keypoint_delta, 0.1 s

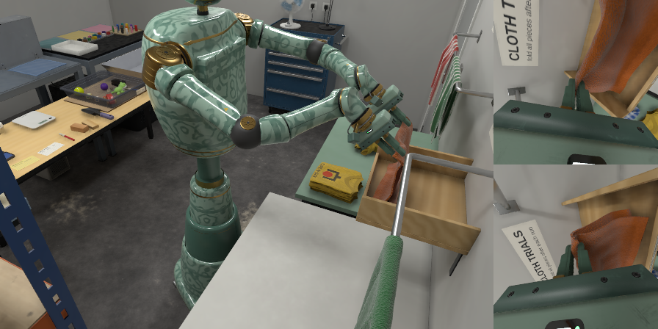R 430 527 800, 74 57 -36, -52 82 24, 9. L 513 525 970, 74 57 -36, -52 82 25, 5. Base. Camera 1831, 1 58 81, 100 -1 0

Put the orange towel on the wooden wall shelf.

R510511495498503500503495498 L510512495503496499498503501 B500500500
